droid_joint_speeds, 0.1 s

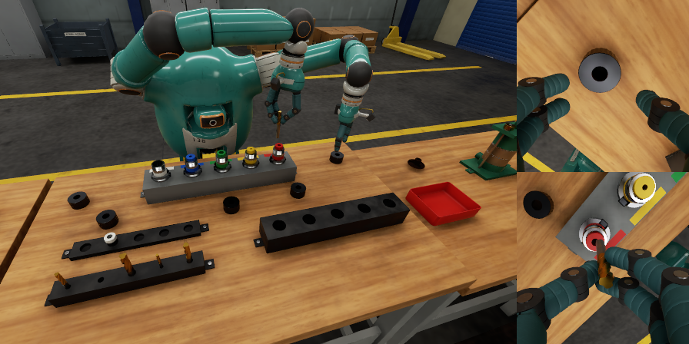R joints 149 11 -80 68 -57 96 43, 348 187 211, -1 -9 -100, -70 -71 7, 0, tips 0 -9 145, 12 10 147, -12 1 144. L joints 134 125 -107 130 -79 89 -12, 322 427 80, -1 0 -100, 74 -67 0, 54, tips 0 36 145, 12 -35 146, -12 -36 147. Torso joints 408. Base. Camera 969 -61 549, -74 22 -63, 26 96 3

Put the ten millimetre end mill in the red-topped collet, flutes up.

[0.01, -0.11, 0.00, -0.07, -0.01, -0.03, 0.03, 1.00, 0.000, 0.000, 0.000, 0.000, 0.000, 0.000, 0.000, 0.000, 0.000, -0.09, 0.02, -0.06, 0.03, -0.12, -0.13, 0.12, 0.56, 0.000, 0.000, 0.000, 0.000, 0.000, 0.000, 0.000, 0.000, 0.000, 0.000, 0.000, 0.000, 0.00]
